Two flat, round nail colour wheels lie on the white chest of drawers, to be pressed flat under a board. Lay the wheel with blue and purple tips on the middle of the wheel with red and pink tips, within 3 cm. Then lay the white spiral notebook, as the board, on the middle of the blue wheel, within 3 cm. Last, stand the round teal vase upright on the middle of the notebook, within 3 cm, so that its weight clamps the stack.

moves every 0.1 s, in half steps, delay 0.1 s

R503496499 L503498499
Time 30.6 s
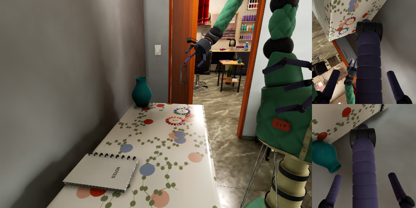C521 R546534509433558454534469411102e623429497 L579534365445552566419488442102e674444348

R503500499 L503502499
R503512499e500516500 L503512499e498516499
R504528502e499532502 L503528499e498532499
R504548502e496548505 L504546502e496548498
R504556502e495554507 L504556502e495554496
R503558499e495556507 L504558502e495558496
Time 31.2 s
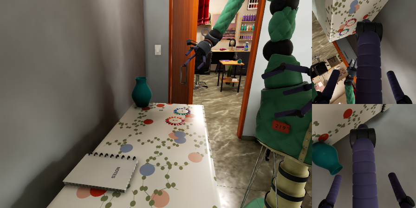C521 R546539509433558454534469411102e622435497 L579539364445552566419488442102e674450347

R503558499e497560503 L502560501e497560497
R503558499e499562502 L503558499e498562499
R503556499e500560500 L503556499e498560499
R502552501e500556500 L503552499e500558500
R504554500e500558500 L503554499e498558499
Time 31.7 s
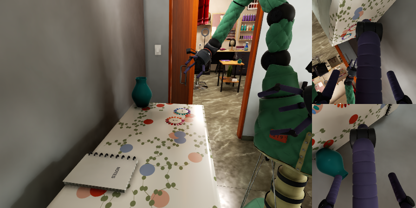C521 R546551509433558454534469411102e622447498 L579551364445552566419488442102e673462347

R504550502e500554500 L504550502e500556500
R504550500e501556498 L504550502e500556500
R502546501e504554495 L504546502e504554502
R503536499e506548492 L502536501e503548503
hold
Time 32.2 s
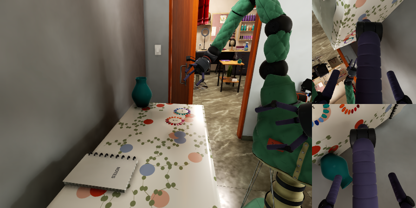C521 R546562509433558454534469411102e622458497 L579562365445552566419488442102e674473348

hold
hold
hold
R502500501500500500494 L502500501500500500494
R503500503505496502500 L500500504497502503500
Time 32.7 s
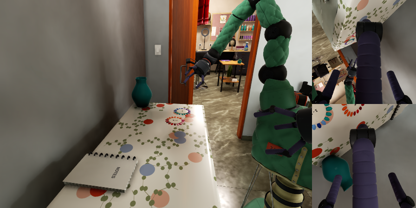C521 R546564509433558454534469411102e623459497 L579563365445552566419488442102e674474348

R502500505512492503483 L498502514492504503484
R504502511524484506500 L492504527482506505500
R503506514534476506479 L486506542475508507487
R505508519548464510500 L480508557466512509500
R502512525558456512486 L474512569458516510484
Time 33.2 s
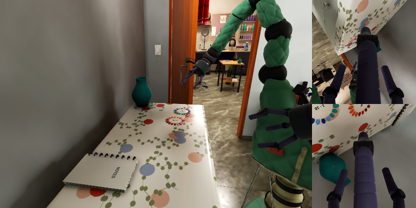C521 R546565511436563457545485412075e623459496 L577565370446557562417479448074e673473351

R503514528565448516500 L471514581453520512500
R502516529568444514485 L469516587451522513485
R502516529570440515500 L467518590451524513500
R502518529568438514484 L467520595453524512485
R501518529566434514500 L467520595454526510500
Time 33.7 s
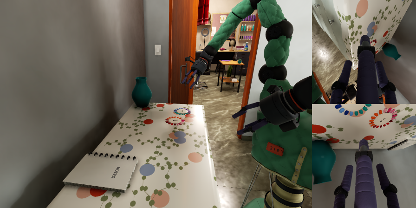C521 R546569517444575466574527438045e624459496 L570569387449571548414458471045e668470361

R501520527564432513484 L468520597454526510484
R500522526562430512500 L467520599457526509500
R500522524561430511485 L467522601457528508484
R498524523559428510500 L468524604460528506500
R498524523557426510486 L468524604462530507486
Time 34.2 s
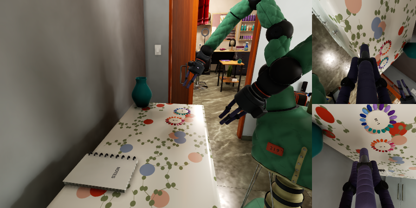C521 R546574522451584475587549495018e622460497 L563574407453582534414450502017e657468372

R497526523554424511500 L469526606464530508500
R497528521552422510489 L470526609464532506490
R497528521551422509500 L469528611464532506500
R496530520550420511500 L471530612464532506500
R495530517548420510500 L470532613467532505500
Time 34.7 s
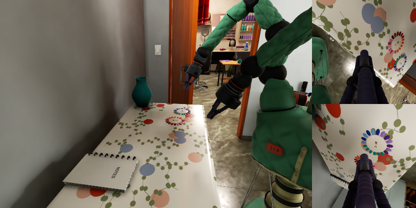C521 R545580526457589482570545556002e619463500 L556580428456587523419451533002e645471388

R493532516547418512500 L472532614469532506500
R494534515545418511500 L471534616469532506500
R492536514545418511500 L471534616471532507500
R493536512545418511500 L472536619471532507500
R491536511545418513500 L474538620473532506500
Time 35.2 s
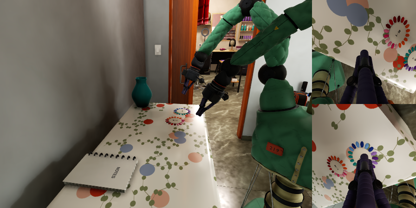C521 R543587530459590487523524594002e615468502 L550587452457589513431458559002e636479408

R492538509545418513500 L475540622473532508500
R490540509544418515500 L475540622473532508500
R488540508544420515500 L475540622473532508500
R488538508541424516500 L475538616474530508500
R490534507537432514500 L478534604477526507500
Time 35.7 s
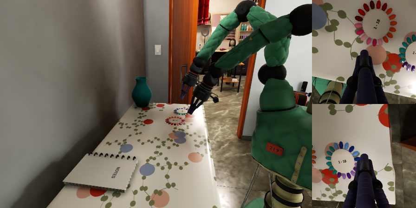C521 R540596531457590490468495595002e613474504 L544596476456590505448469579002e629492429

R491528505532442512500 L484530587482522507500
R495520502526456509500 L488522567487518505500
R497514501518468508500 L494514548489512504500
L497506527
hold
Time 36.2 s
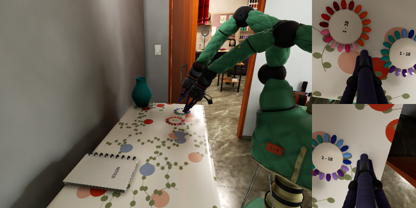C521 R538601532454588492443477579002e612479504 L541601489453588502458476588002e627501440

L503500503
hold
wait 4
R504494500 L505494498
R504492500 L505492498
hold
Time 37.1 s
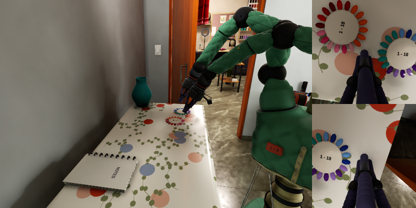C521 R538601532454588492442477578002e612479504 L541601490453588501458477588002e627501440

hold
hold
hold
R503504497 L502504501
R502514495 L502512505
R503524493 L502524510
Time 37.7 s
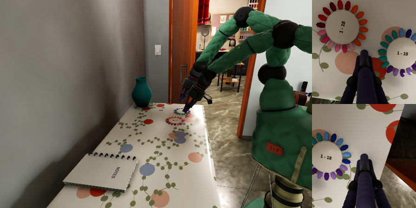C521 R539601532454588492442477578002e612480504 L541601490453588501458477588002e627502441

R501532492 L503532512
R503532493 L501532512
R503530493 L503530508
R504520495 L502520505
R503514497 L504516502
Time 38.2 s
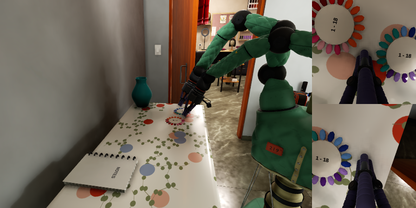C521 R538608531454588492442477578002e611484505 L541608492453588501458477588002e626506443

hold
hold
hold
R503504493 L502504505
R503502488 L502502510
R504502482 L502502516
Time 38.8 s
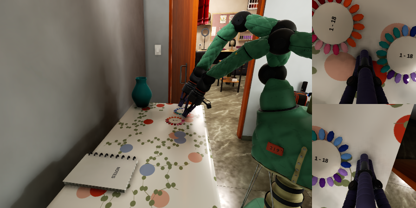C521 R539608531453588492442476578002e610485505 L541608492453588501458477588002e626507443

R504502476 L501502522
R504502476 L502502521
R504500480 L501500518
L501498512
R502494490 L503494508
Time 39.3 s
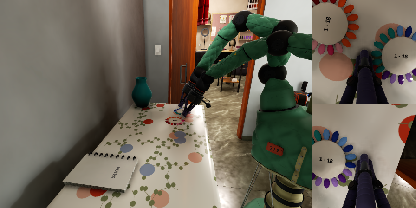C521 R539608528453588493442476578002e611484504 L541608495453588501458477588002e626509445

R504480491 L503480503
R504464491 L503464503502502501500
R506454492 L503450503
R506454492498498499500 L503448503
L502462505
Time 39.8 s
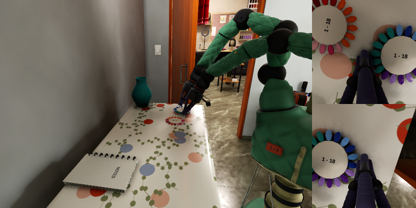C521 R539603528453588493442476578002e613480502 L541604495453588501459477588002e627505444

R503482493
hold
hold
hold
hold
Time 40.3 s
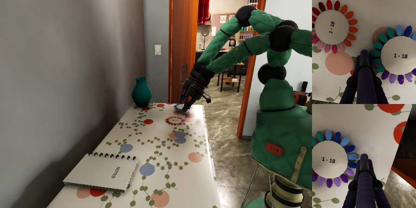C521 R539600528454588493442476578002e614478502 L541601495453588501459477588002e628504444

R501498483 L498494495
R495500472 L494494484
R487500451 L484494462
R478498431 L477492444
R471498411 L468492423
R464498397 L461492409
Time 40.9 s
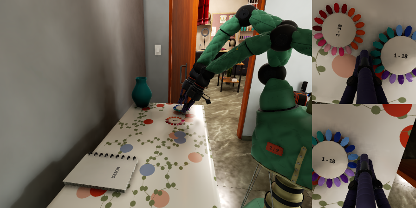C521 R536600521454588493442476578002e613478500 L538601489453588501459477588002e626503439

R461498389 L458494401
R460498386 L457496398
R464504397 L461500409
R470510408 L467506420
R478518431 L477514442
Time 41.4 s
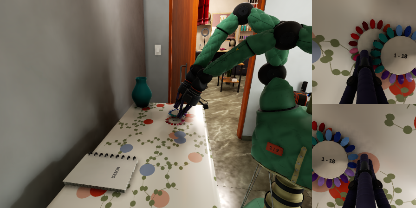C521 R528601502454588493442476578002e606476500 L530601469453588501459477588002e621501427

R487522451 L484518462
R494522469 L493520482
R499522482 L496518494
R502514490 L500512500
R503510493 L501508503
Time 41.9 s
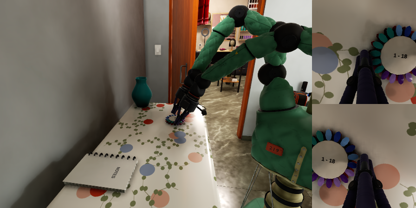C521 R525606495454588493442476578002e603480499 L527606462453588501459477588002e619504424

hold
hold
hold
hold
R503498497 L503496499
R504496502 L504494495
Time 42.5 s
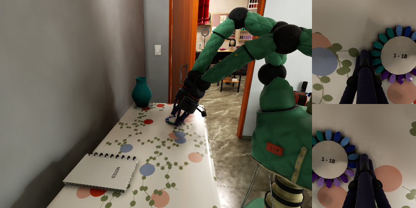C521 R525607495454588493442476578002e603481498 L527607462453588501459477588002e618504424

R501490507 L504484486
R500482511 L503472477
R493468501499500502500 L501452468500502500500
R487460481 L499438462500504500500
R473454451500498504500 L494434449500508500500
